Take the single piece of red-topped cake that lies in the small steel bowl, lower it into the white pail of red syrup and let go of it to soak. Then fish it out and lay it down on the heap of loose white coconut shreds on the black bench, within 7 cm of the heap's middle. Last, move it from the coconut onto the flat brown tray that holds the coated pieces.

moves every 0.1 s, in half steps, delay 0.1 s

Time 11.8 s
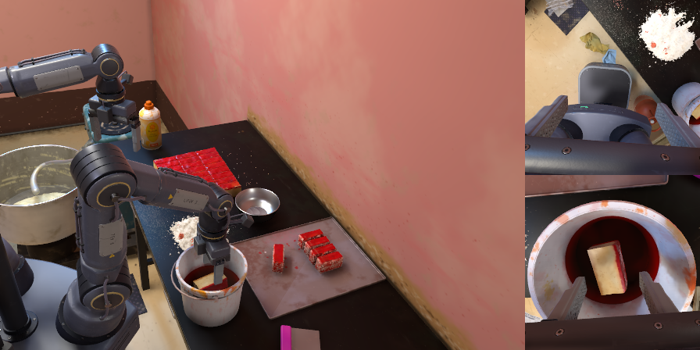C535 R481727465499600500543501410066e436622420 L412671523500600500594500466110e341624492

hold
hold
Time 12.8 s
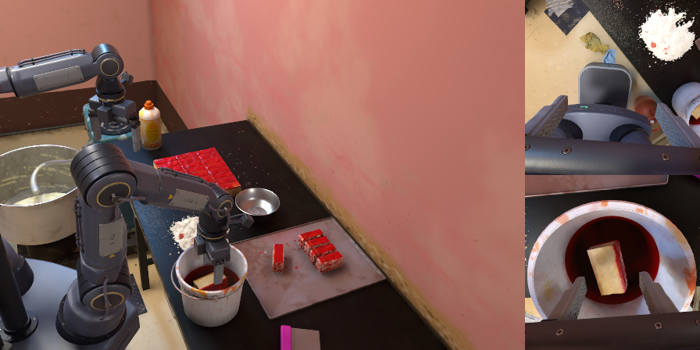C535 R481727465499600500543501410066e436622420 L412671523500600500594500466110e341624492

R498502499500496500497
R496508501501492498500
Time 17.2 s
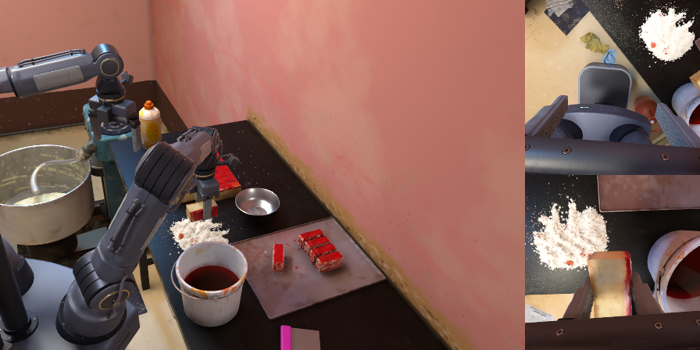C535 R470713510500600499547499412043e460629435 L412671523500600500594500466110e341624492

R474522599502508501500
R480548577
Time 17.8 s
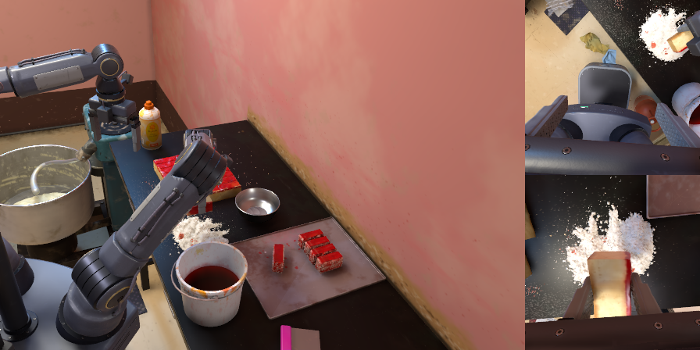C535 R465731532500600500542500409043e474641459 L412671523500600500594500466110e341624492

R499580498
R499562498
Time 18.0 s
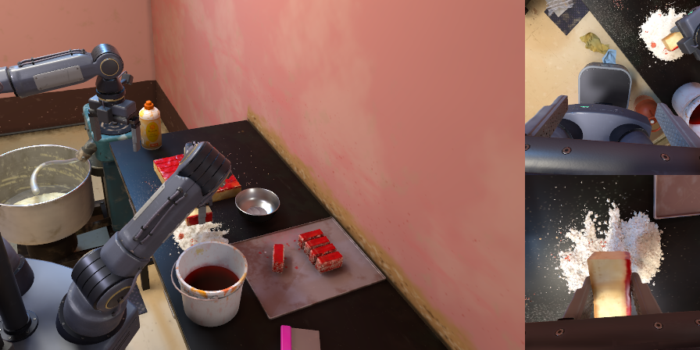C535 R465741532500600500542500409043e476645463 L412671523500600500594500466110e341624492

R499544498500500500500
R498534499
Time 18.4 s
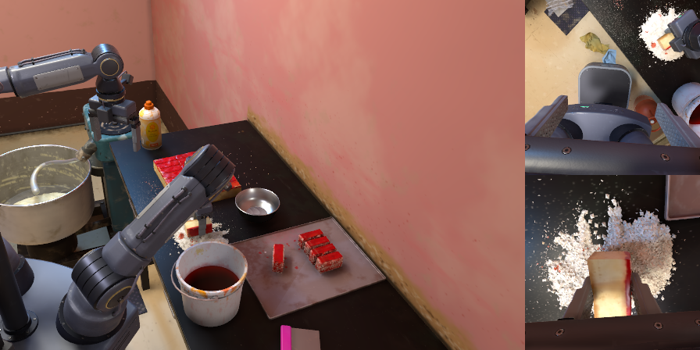C535 R465751532500600500542500409043e478649468 L412671523500600500594500466110e341624492

R498502499
R498498499
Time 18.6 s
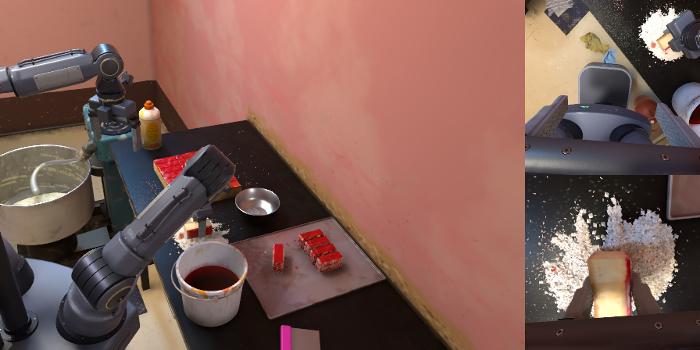C535 R465752532500600500542500409043e478650469 L412671523500600500594500466110e341624492

hold
hold
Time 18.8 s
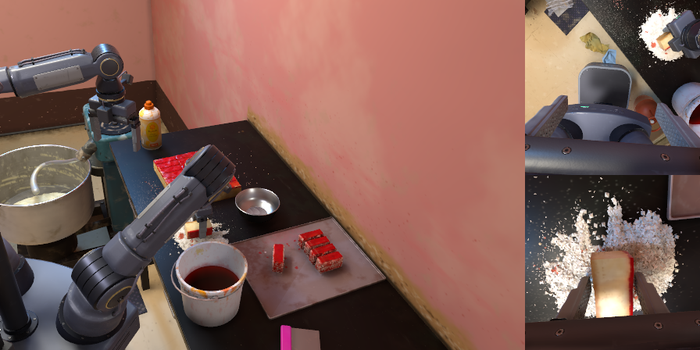C535 R465752532500600500542500409061e478650469 L412671523500600500594500466110e341624492

hold
hold
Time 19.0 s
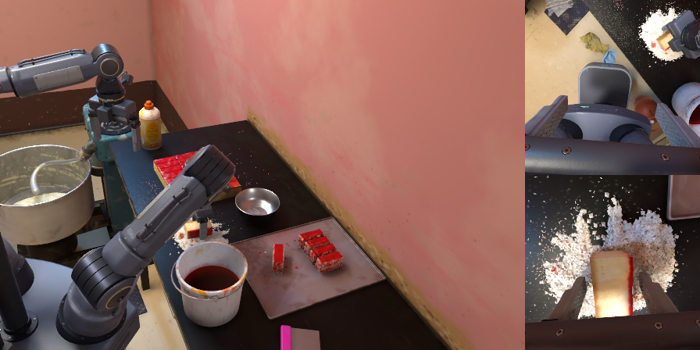C535 R465752532500600500542500409066e478650469 L412671523500600500594500466110e341624492

R498486499
R498470499e501492488
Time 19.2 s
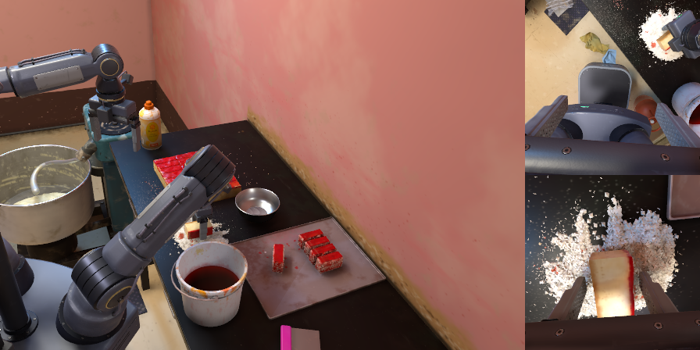C535 R465752532500600500542500409066e478650469 L412671523500600500594500466110e341624492

R496452499e497484480
R497440497500498500500e490478476
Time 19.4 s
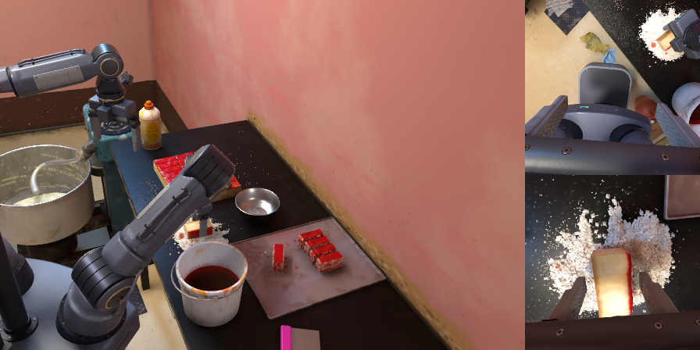C535 R465749532500600500542500409066e478649467 L412671523500600500594500466110e341624492

R497446497e489480480
R496462499e493488488
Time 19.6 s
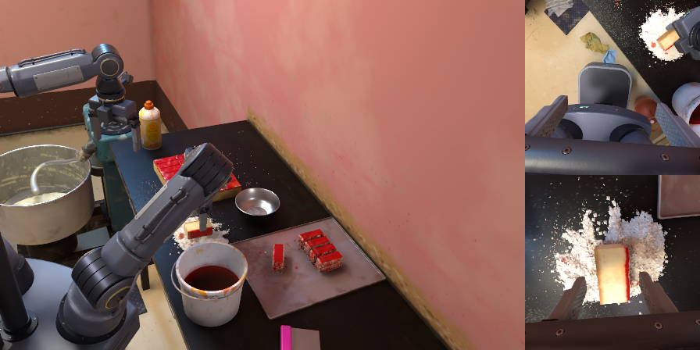C535 R465742532500600500543500410066e477646465 L412671523500600500594500466110e341624492

R498482499
hold
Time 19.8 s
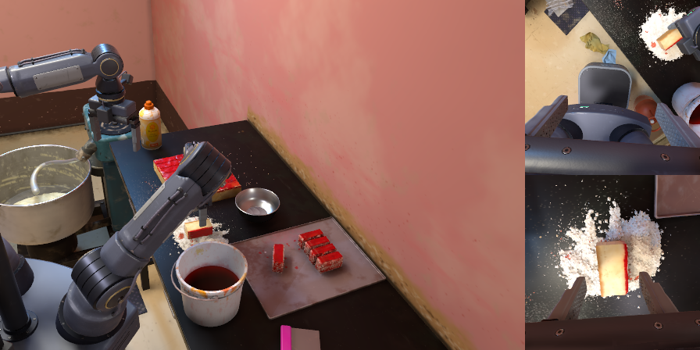C535 R465738532500600500543500410066e476645463 L412671523500600500594500466110e341624492

hold
hold
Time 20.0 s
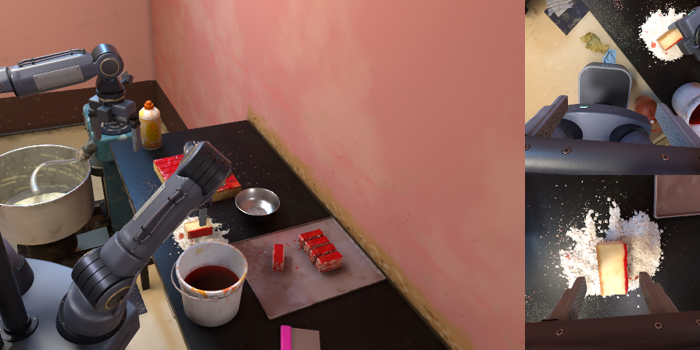C535 R465738532500600500543500410066e476644463 L412671523500600500594500466110e341624492

hold
hold
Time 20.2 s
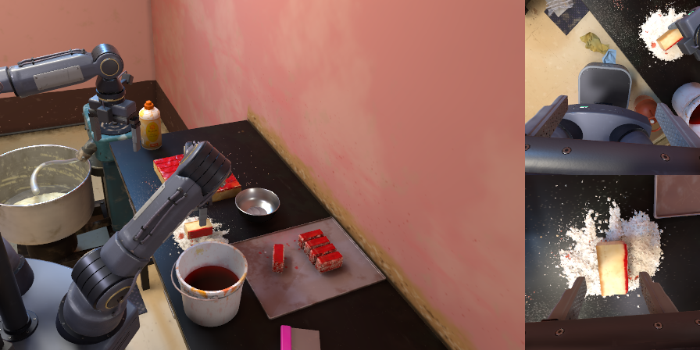C535 R465738532500600500543500410066e476644463 L412671523500600500594500466110e341624492

hold
hold
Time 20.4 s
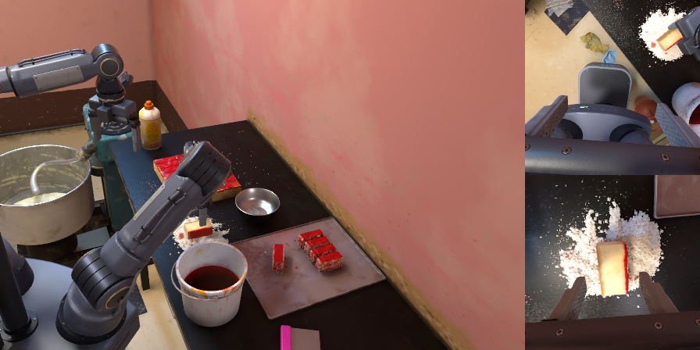C535 R465738532500600500543500410066e476644463 L412671523500600500594500466110e341624492

hold
hold
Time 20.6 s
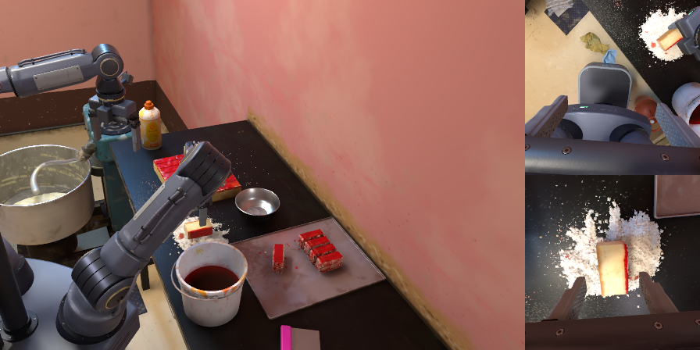C535 R465738532500600500543500410066e476645463 L412671523500600500594500466110e341624492

hold
hold
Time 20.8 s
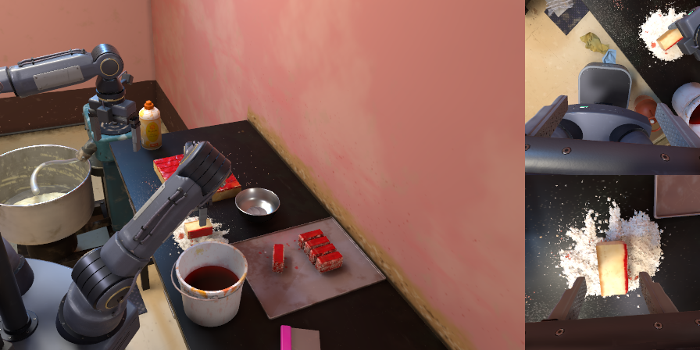C535 R465738532500600500543500410066e476645463 L412671523500600500594500466110e341624492

hold
hold
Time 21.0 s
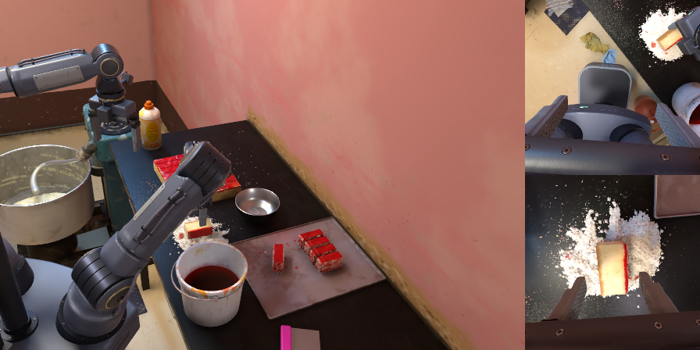C535 R465738532500600500543500410066e476645463 L412671523500600500594500466110e341624492

hold
hold
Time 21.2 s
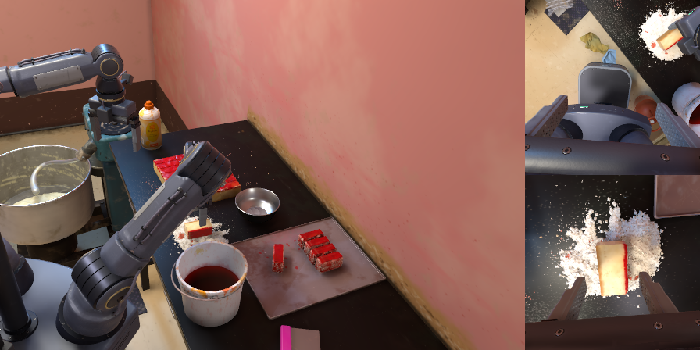C535 R465738532500600500543500410066e476645463 L412671523500600500594500466110e341624492

hold
hold
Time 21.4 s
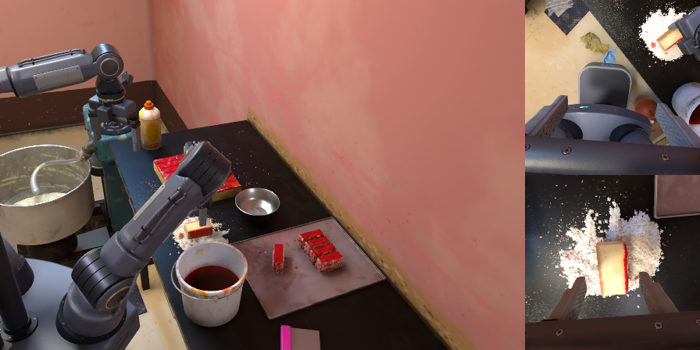C535 R465738532500600500543500410066e476645463 L412671523500600500594500466110e341624492

hold
hold
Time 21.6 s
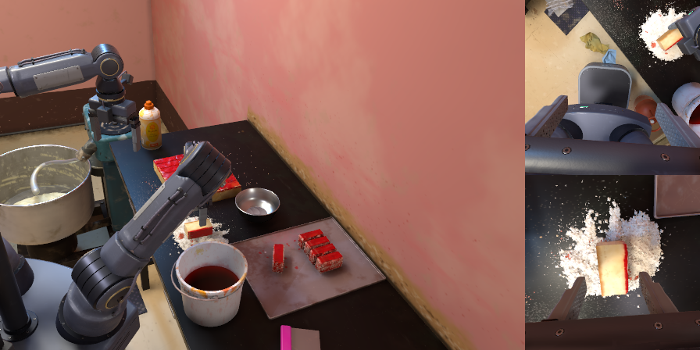C535 R465738532500600500543500410066e476645463 L412671523500600500594500466110e341624492

hold
hold
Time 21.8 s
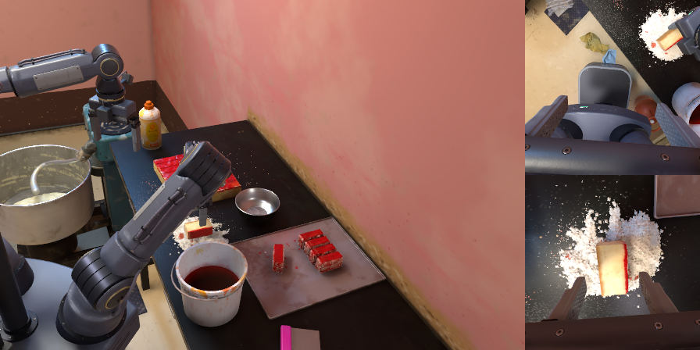C535 R465738532500600500543500410066e476645463 L412671523500600500594500466110e341624492

hold
hold
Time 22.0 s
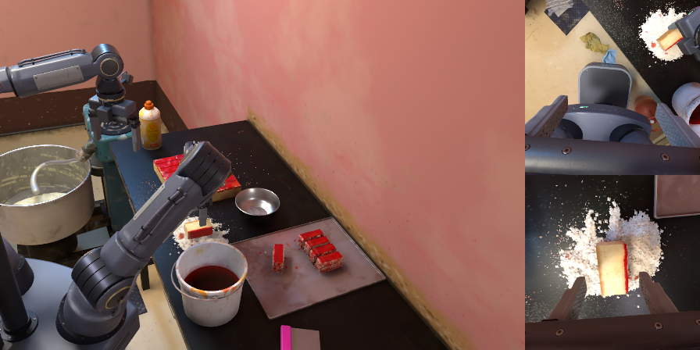C535 R465738532500600500543500410066e476645463 L412671523500600500594500466110e341624492

hold
hold
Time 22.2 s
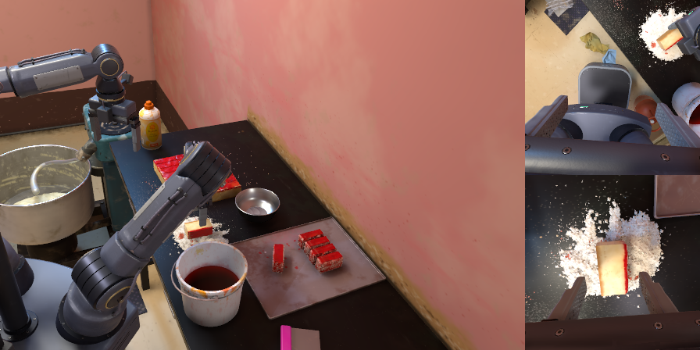C535 R465738532500600500543500410066e476645463 L412671523500600500594500466110e341624492

hold
hold
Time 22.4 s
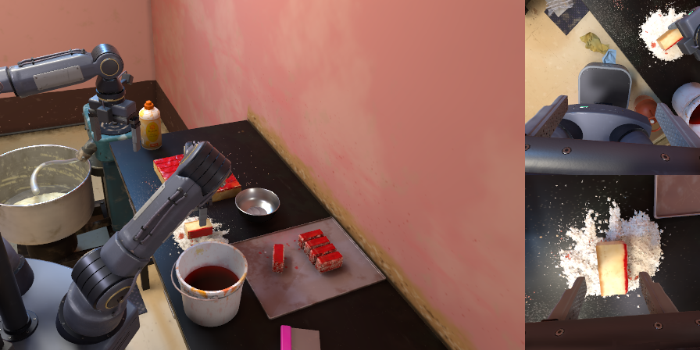C535 R465738532500600500543500410066e476645463 L412671523500600500594500466110e341624492

hold
hold
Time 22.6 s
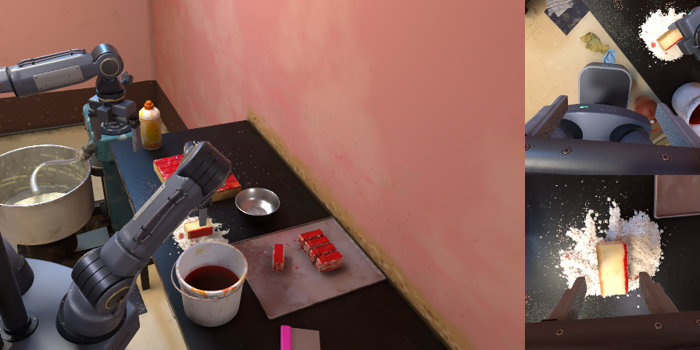C535 R465738532500600500543500410066e476645463 L412671523500600500594500466110e341624492

hold
hold
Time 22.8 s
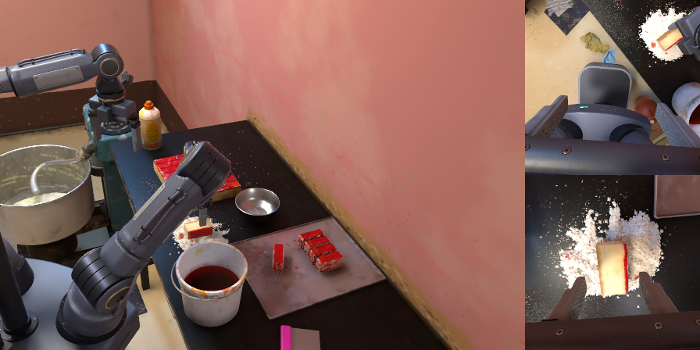C535 R465738532500600500543500410066e476645463 L412671523500600500594500466110e341624492

R498512499501500498497
R499528498
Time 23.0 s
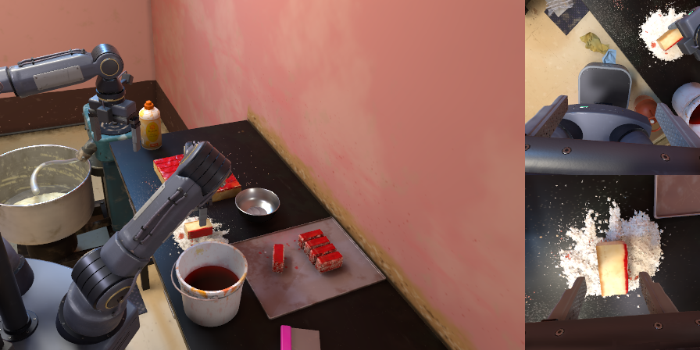C535 R465739532500600500543500410066e476645463 L412671523500600500594500466110e341624492

R499544498500502500500
R499554498502504501500
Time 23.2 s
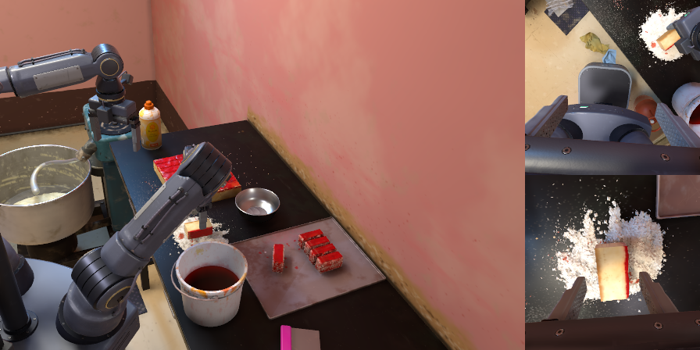C535 R465743532500600500543500410064e476645464 L412671523500600500594500466110e341624492

R499548498502504501497
R499532498
